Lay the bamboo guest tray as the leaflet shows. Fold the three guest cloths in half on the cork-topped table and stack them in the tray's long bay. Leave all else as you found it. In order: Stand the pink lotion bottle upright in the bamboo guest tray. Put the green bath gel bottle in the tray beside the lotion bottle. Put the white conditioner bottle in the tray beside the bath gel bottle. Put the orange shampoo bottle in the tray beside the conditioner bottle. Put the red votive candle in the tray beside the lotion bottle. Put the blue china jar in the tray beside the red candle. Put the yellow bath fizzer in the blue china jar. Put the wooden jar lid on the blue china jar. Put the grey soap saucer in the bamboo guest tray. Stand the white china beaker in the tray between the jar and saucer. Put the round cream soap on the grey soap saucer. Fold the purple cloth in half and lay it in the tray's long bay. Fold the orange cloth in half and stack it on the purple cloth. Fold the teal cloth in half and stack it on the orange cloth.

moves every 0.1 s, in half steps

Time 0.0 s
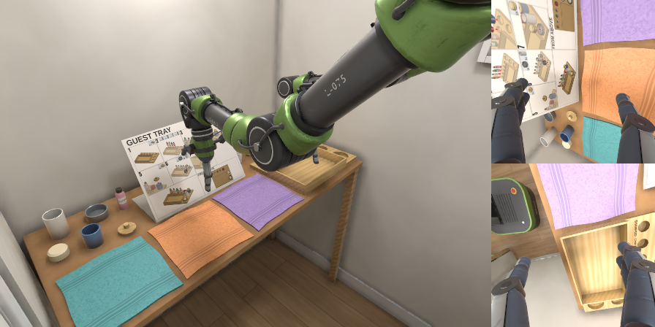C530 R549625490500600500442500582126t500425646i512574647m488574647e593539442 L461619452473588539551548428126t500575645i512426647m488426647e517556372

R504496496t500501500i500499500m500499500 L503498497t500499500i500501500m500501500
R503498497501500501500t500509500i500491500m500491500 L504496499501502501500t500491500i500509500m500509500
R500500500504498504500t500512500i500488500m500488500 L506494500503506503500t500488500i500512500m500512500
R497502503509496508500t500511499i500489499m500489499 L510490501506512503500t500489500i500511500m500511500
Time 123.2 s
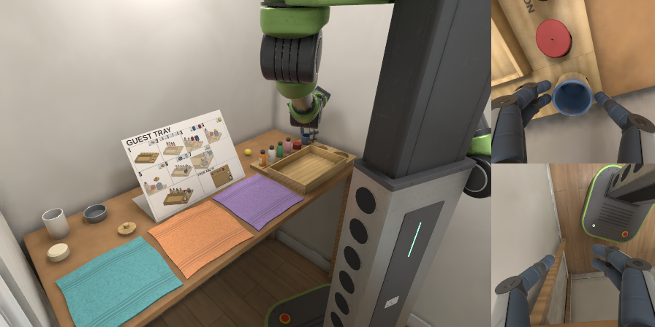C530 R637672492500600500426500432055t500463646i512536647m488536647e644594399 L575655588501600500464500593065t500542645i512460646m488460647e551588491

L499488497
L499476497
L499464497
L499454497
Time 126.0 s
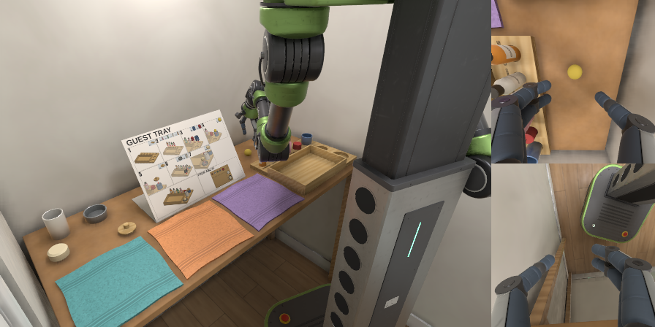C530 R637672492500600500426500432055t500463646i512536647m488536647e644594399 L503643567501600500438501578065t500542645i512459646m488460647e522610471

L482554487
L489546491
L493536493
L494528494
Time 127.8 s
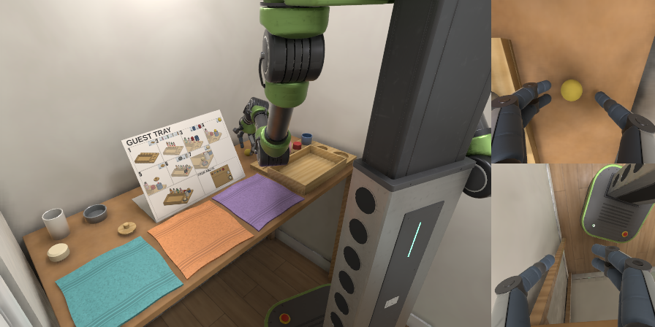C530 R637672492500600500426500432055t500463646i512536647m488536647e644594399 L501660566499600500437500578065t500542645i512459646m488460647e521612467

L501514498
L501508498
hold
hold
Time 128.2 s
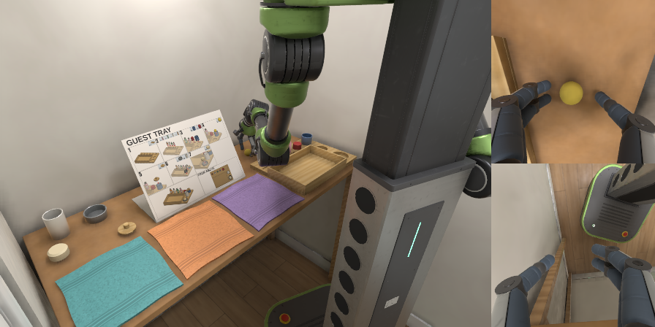C530 R637672492500600500426500432055t500463646i512536647m488536647e644594399 L501662566499600500437500578065t500542645i512459646m488460647e521612467

hold
Lt500495500i500504500m500504500
Li500505500m500505500
Lt500495500i500505500m500505500
Lt500495500i500505500m500505500
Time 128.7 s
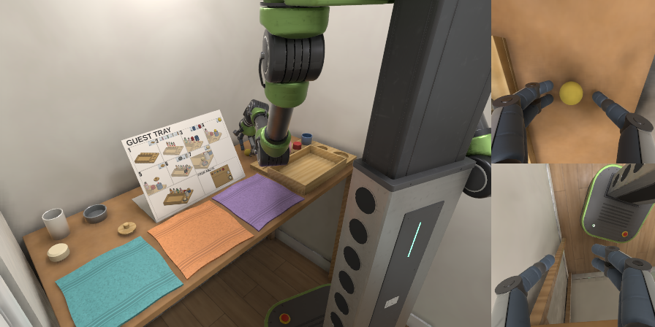C530 R637672492500600500426500432055t500463646i512536647m488536647e644594399 L501662566499600500437500577057t500537645i512463646m488464647e521612467

Lt500495500i500505500m500505500
Lt500495500i500505500m500505500
Lt500496500i500505500m500505500
Lt500496500i500505500m500505500
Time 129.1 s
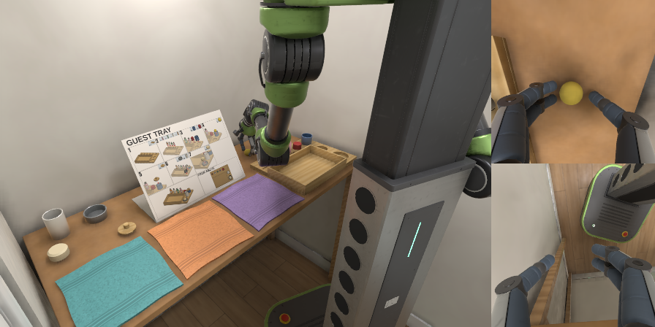C530 R637672492500600500426500432055t500463646i512536647m488536647e644594399 L501662566499600500437500577046t500532645i512469646m488469647e521612467

Lt500496500i500505500m500505500
Lt500496500i500505500m500505500
Lt500496500i500505500m500505500
Lt500496500i500504500m500505500
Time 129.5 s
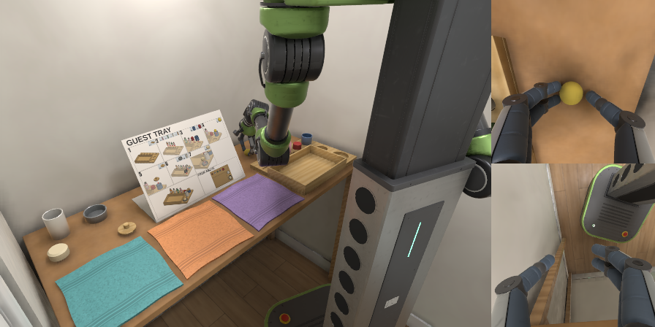C530 R637672492500600500426500432055t500463646i512536647m488536647e644594399 L501662566499600500437500578035t500527645i512475646m488475647e521612467

Lt500496500i500504500m500505500
Lt500496500i500505500m500505500
Lt500499500m500505500
Li500501500m500501500
Lt500496499i500502499m500503499
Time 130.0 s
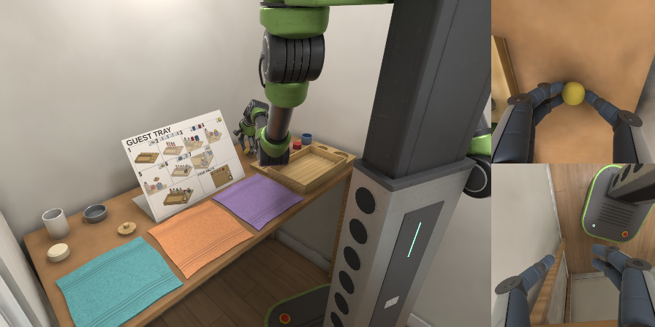C530 R637672492500600500426500432055t500463646i512536647m488536647e644594399 L501662566499600500437500577029t500525645i512478647m488479647e521612467

Lt500492498i500504499m500505498
hold
Lt500492498i500505499m500506498
hold
Li500506498
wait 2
L501488498
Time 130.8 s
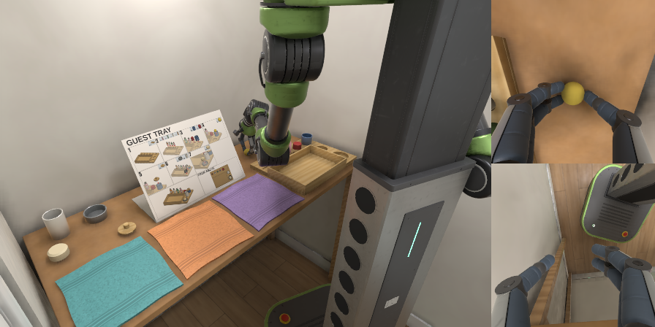C530 R637672492500600500426500432055t500463646i512536647m488536647e644594399 L501662566499600500437500577027t500523645i512479646m488479647e521612467

L501478498
L501464498
L501454498
L503442499
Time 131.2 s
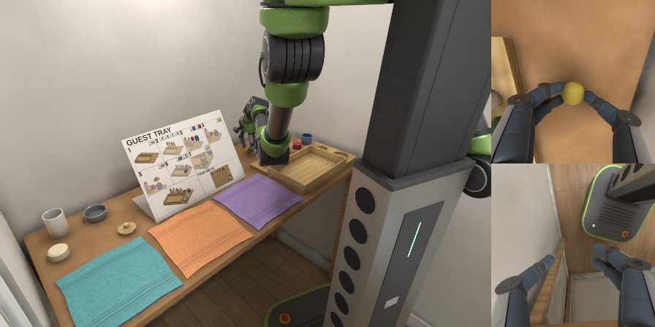C530 R637672492500600500426500432055t500463646i512536647m488536647e644594399 L501658566499600500437500577027t500523645i512479646m488479647e521611467

L504434500
L515430507500502500500
L528430512500504500500
L548438525500506500500
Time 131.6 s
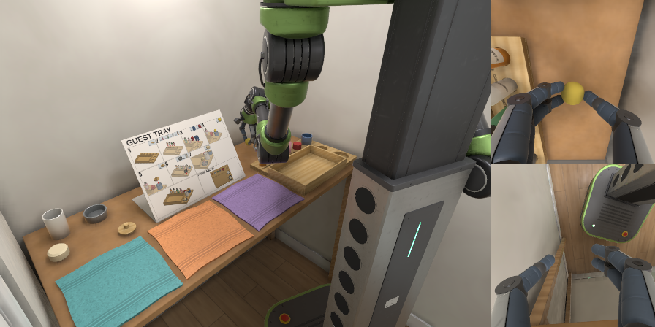C530 R637672492500600500426500433055t500463646i512536647m488536647e644594399 L503647567499600500437499578027t500523645i512479646m488479647e522610470

L566450534500508500500
L581466540500510500500
L587478542500510500500
L590484544500510500500
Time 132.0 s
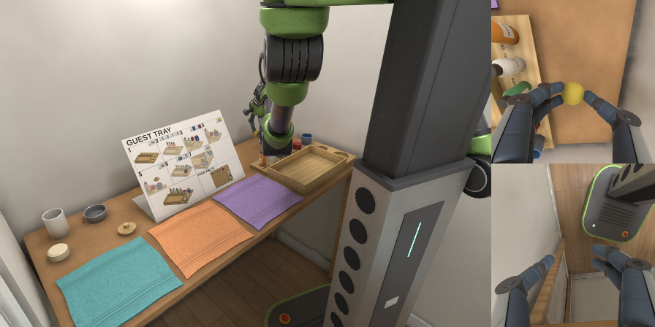C530 R637672492500600500426500432055t500463646i512536647m488536647e644594399 L514640574499600500441500581027t500523645i512479646m488479647e526606476

L591484547501510498500
L591484547501512498500
L590486544501512498500
L590486544501512498500
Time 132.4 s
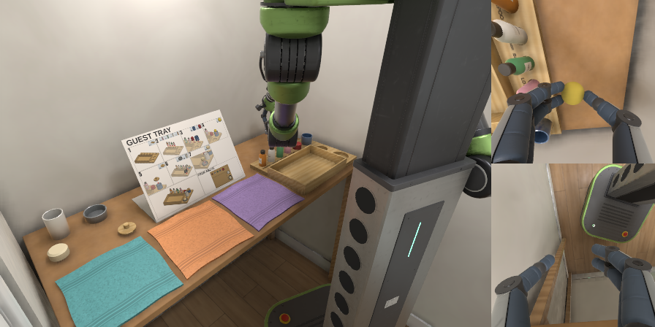C530 R637672492500600500426500432055t500463646i512536647m488536647e644594399 L527638581499600500446500584027t500523645i512479646m488479647e531601482

L592488542501510498500
L595490537501512498500
L597492529500512500500
L599496518500512500500
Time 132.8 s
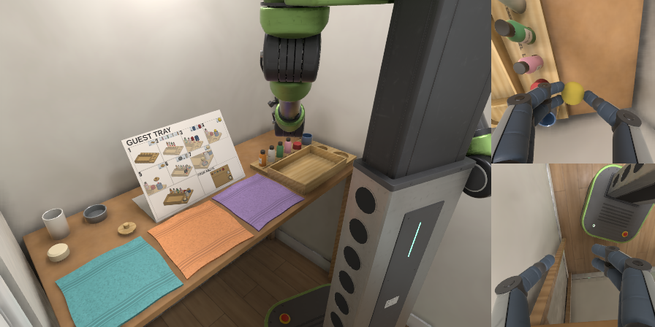C530 R637672492500600500426500432055t500463646i512536647m488536647e644594399 L545637588500600500452500588027t500523645i512479646m488479647e538595489

L601498511500512500500
L599502500501512498500
L594506492501512498500
L587508488501512498500
